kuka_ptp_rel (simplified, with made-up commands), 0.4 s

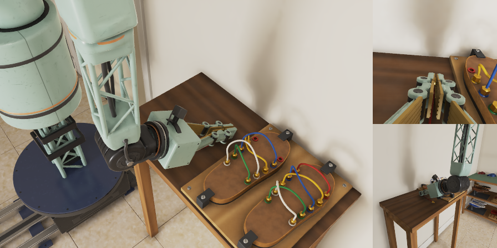R joints 92 62 124 -82 -64 -7, 305 -628 24, 88 -11 -45, -13 -99 0, 2. Torso joints 156. Base. Camera -177 -1022 760, 42 50 -75, 76 -65 0

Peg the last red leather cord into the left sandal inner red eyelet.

PTP_REL {A1 0.03, A2 -1.00, A3 0.58, A4 -0.21, A5 0.05, A6 0.40}
GRIP(0.0)
